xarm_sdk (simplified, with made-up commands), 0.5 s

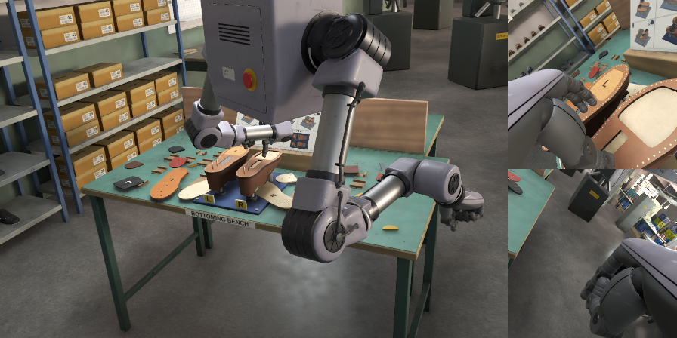R 307 -290 221, 16 -1 -99, 97 19 16, 0, tips 21 45 81, 20 47 125, 5 43 75, -11 40 66, -27 37 60. L 298 571 172, -1 21 -98, 23 -95 -21, 69, tips 15 -5 124, 24 -89 125, 5 -89 125, -11 -40 66, -27 -38 59. Base. Camera -599 -882 837, 48 78 -40, 84 -54 -7
right.set_servo_cartesian([306.9, -289.7, 220.6, 171.0, 2.1, 100.7])
right.set_gripper_position(0)
right.move_thumb(21.5, 44.6, 80.7)
right.move_index(20.4, 47.2, 124.6)
right.move_middle(5.0, 43.5, 74.5)
right.move_ring(-11.3, 39.8, 66.3)
right.move_little(-26.9, 37.1, 59.9)
left.set_servo_cartesian([298.4, 570.9, 172.2, -168.1, -2.2, 13.4])
left.set_gripper_position(609)
left.move_thumb(15.4, -5.5, 124.5)
left.move_index(24.4, -89.4, 125.3)
left.move_middle(5.0, -89.2, 125.2)
left.move_ring(-11.3, -39.9, 66.0)
left.move_little(-27.1, -37.8, 59.5)
base.move(0.0, 0.0, 0.0)

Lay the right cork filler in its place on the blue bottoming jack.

right.set_servo_cartesian([306.9, -289.7, 220.6, 171.0, 2.0, 100.7])
right.move_thumb(21.8, 44.6, 81.5)
right.move_index(20.7, 47.2, 124.8)
right.move_middle(5.0, 43.3, 74.8)
right.move_ring(-11.1, 39.8, 66.7)
right.move_little(-26.9, 37.2, 60.0)
left.set_servo_cartesian([375.8, 469.3, 144.2, -171.1, -4.8, -11.0])
left.set_gripper_position(598)
left.move_thumb(15.5, -5.6, 124.5)
left.move_index(24.4, -87.5, 125.7)
left.move_middle(5.0, -87.5, 125.2)
left.move_ring(-11.3, -40.4, 66.4)
base.move(-0.1, 0.2, 0.0)
